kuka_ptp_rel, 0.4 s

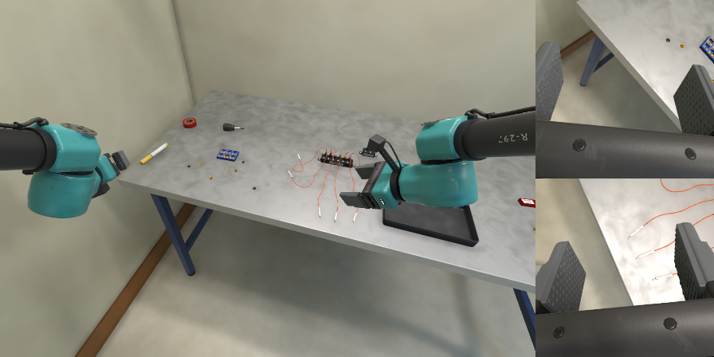R joints 13 0 129 62 25 57, 441 -294 218, 65 46 -60, 69 -69 22, 75. L joints -6 11 122 51 -27 132, 579 293 247, 88 10 -47, 21 -96 18, 94. Camera 51 -14 655, 71 -13 -69, -17 -98 0

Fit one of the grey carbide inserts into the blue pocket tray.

R: PTP_REL {A1 -7.36, A2 9.02, A3 -4.82, A4 3.68, A5 -5.36, A6 0.38}
R: GRIP(62.3)
